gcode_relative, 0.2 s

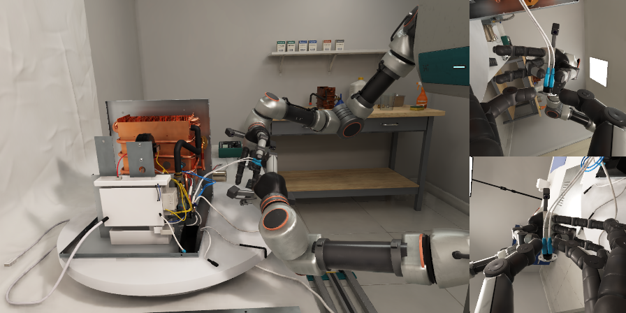R 549 16 256, -7 96 -26, 39 -21 -89, 11, tips 0 -16 145, 23 78 145, 0 13 146, -23 78 145. L 534 50 243, 25 -94 23, -29 15 94, 27, tips 0 23 129, 23 -102 129, 0 -22 131, -23 -102 130. Base. Camera 475 794 475, 16 -95 -26, -99 -16 -3

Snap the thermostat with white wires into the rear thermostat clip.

T1 G91 G1 X1.8 Y2.0 Z3.1 A-3.9 B-3.3 C2.3 S0.0
T2 G91 G1 X-4.0 Y22.4 Z-5.0 A0.2 B0.0 C0.0 S27.0
